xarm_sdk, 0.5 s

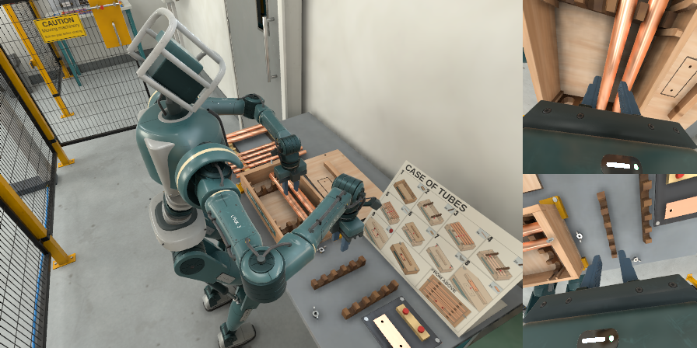R 326 -427 184, -1 0 -100, 1 -100 0, 31. L 352 -92 94, 0 0 -100, 100 -1 0, 32. Base. Camera -55 -860 941, 27 70 -66, 90 -42 -8
right.set_servo_cartesian([326.3, -427.0, 183.7, -180.0, 0.7, 0.4])
right.set_gripper_position(236)
left.set_servo_cartesian([351.8, -91.6, 94.0, -179.9, 0.2, 89.7])
left.set_gripper_position(250)
base.move(0.0, 0.0, 0.0)

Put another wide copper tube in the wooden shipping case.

right.set_servo_cartesian([326.3, -426.9, 183.9, -180.0, 0.7, 0.4])
left.set_servo_cartesian([363.3, -11.4, 161.6, -180.1, -0.6, 75.3])
base.move(0.1, 0.1, 0.0)
